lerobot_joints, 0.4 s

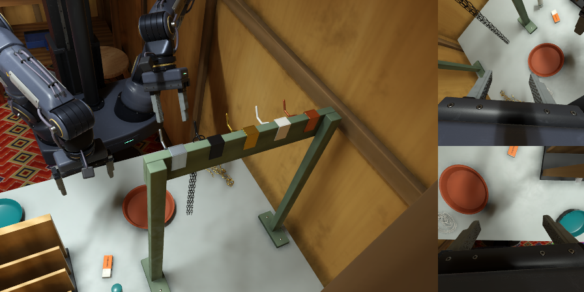R joints -29 22 -16 85 -14 80 17, 464 -160 202, 0 0 -100, 0 -100 0, 110. L joints -33 6 6 92 -37 64 -10, 462 80 334, 59 -8 -80, -67 -61 -43, 65. Torso joints 374. Camera 1031 -244 973, -50 44 -74, 53 84 14
{"right_j1.pos": -29.4, "right_j2.pos": 21.8, "right_j3.pos": -15.9, "right_j4.pos": 84.6, "right_j5.pos": -13.8, "right_j6.pos": 79.8, "right_j7.pos": 17.4, "right_grip.pos": 100, "left_j1.pos": -33.3, "left_j2.pos": 6.2, "left_j3.pos": 6.2, "left_j4.pos": 91.9, "left_j5.pos": -36.8, "left_j6.pos": 64.4, "left_j7.pos": -10.1, "left_grip.pos": 59, "t1.pos": 374.1}

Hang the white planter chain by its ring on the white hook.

{"right_j1.pos": -29.4, "right_j2.pos": 21.8, "right_j3.pos": -15.9, "right_j4.pos": 84.6, "right_j5.pos": -13.8, "right_j6.pos": 79.8, "right_j7.pos": 17.4, "right_grip.pos": 100, "left_j1.pos": -28.9, "left_j2.pos": 8.2, "left_j3.pos": 7.0, "left_j4.pos": 95.5, "left_j5.pos": -29.4, "left_j6.pos": 68.7, "left_j7.pos": -42.3, "left_grip.pos": 59, "t1.pos": 374.0}
